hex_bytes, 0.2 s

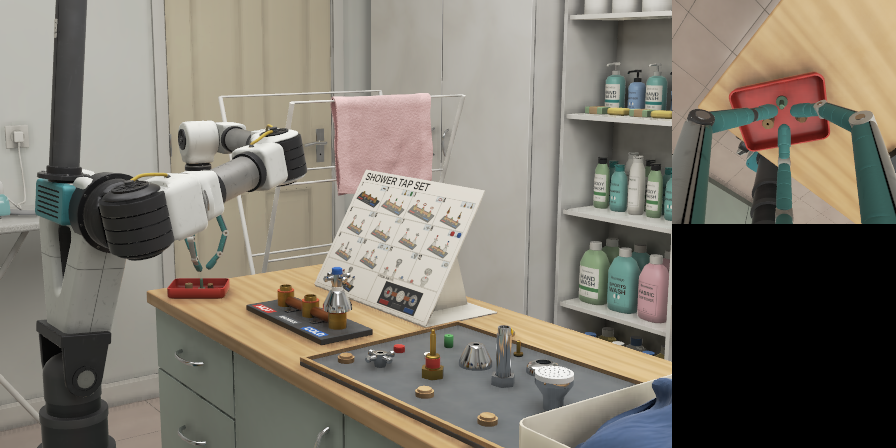R -312 485 2119, 0 100 0, 73 0 -69, 18, tips 0 -15 199, 13 8 199, -13 8 199. Base. Camera 1430, 0 18 98, 100 1 0

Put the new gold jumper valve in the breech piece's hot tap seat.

82E9EE6F6800801853E5C800800800800800800800800800800800800
